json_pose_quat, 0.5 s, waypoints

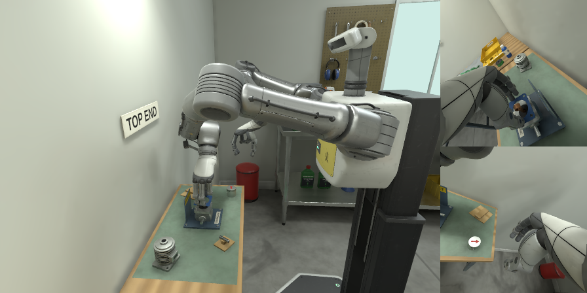R 417 -108 166, 0 0 -100, 92 -40 0, 52, tips 13 17 134, 26 85 136, 6 85 135, -11 43 71. L 549 152 92, 0 1 -100, 3 -100 -1, 45, tips 12 -8 134, 25 -71 134, 7 -67 138, -11 -46 60. Base. Camera 379 837 522, 14 -93 -33, -99 -14 -3
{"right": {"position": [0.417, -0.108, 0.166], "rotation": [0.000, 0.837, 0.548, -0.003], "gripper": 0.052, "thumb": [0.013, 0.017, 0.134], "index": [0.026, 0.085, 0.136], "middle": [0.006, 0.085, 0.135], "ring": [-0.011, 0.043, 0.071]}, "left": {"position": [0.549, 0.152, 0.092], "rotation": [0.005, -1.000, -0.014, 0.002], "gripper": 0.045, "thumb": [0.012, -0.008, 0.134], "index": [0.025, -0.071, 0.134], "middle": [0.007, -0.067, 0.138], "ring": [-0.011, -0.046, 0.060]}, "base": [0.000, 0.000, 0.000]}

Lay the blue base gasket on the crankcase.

{"right": {"position": [0.416, -0.107, 0.166], "index": [0.025, 0.085, 0.136], "ring": [-0.011, 0.043, 0.072]}, "left": {"position": [0.549, 0.152, 0.089], "rotation": [0.004, -1.000, -0.013, 0.001], "gripper": 0.031, "thumb": [0.012, -0.023, 0.134], "middle": [0.006, -0.054, 0.133], "ring": [-0.011, -0.045, 0.061]}}
